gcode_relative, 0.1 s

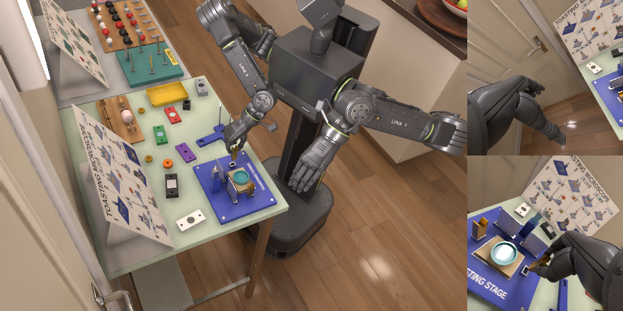R 422 -2 105, -1 0 -100, 94 -34 -1, 6, tips 13 26 104, 13 51 105, 6 38 53, -8 36 47, -18 35 43. L 470 281 296, 0 0 -100, -100 4 0, 81, tips 13 10 103, 18 -89 104, 3 -90 105, -11 -90 102, -24 -88 86. Base. Camera 1048 530 1046, -49 -42 -76, -70 71 6

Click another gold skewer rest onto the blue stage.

T1 G91 G1 X0.5 Y-0.2 Z-2.4 A0.0 B0.0 C0.0 S0.0
